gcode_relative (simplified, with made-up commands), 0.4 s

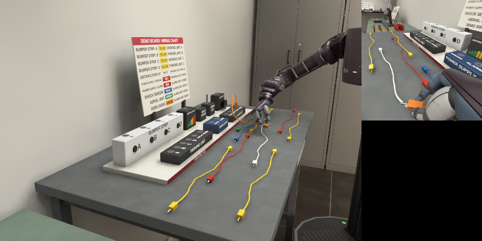R 467 2 47, -17 56 -81, 97 23 -4, 2, tips 12 28 105, 15 48 106, 6 37 53, -8 35 47, -18 35 43. Base. Camera 896 1206 396, -6 -96 -26, -100 6 -1

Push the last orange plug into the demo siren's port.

G91 G1 X17.3 Y-47.9 Z66.9 A-14.3 B1.0 C-5.4 S0.0
